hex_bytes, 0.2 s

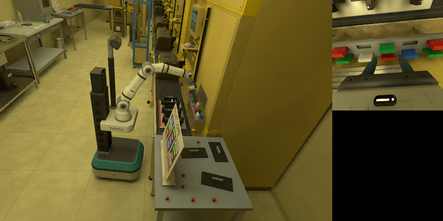R 356 884 1598, 36 93 2, -6 0 100, 62. Base. Camera 1048, 6 56 83, 99 -10 0

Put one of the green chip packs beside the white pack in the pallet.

82A7FE874800800800702800800800
